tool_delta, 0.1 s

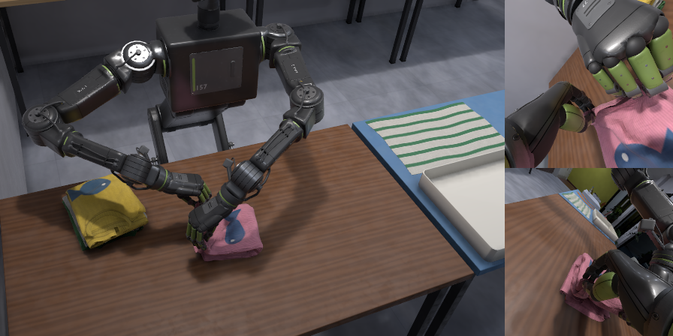R -92 1059 997, 27 96 1, 93 -27 26, 1, tips 16 41 122, 21 57 125, 4 57 124, -12 53 122, -28 56 109. L -66 1062 872, 0 99 -12, 95 3 30, 2, tips 16 -42 123, 21 -59 125, 5 -58 125, -12 -54 122, -28 -55 109. Base. Camera 1138, 4 68 74, 100 -6 0

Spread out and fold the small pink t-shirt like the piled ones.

R501495510499501500499t501505498i499495499m500499500r500501500l500501500 L502499511498500500498t500494498i500505498m500503499r500500500l500500500 B500500500
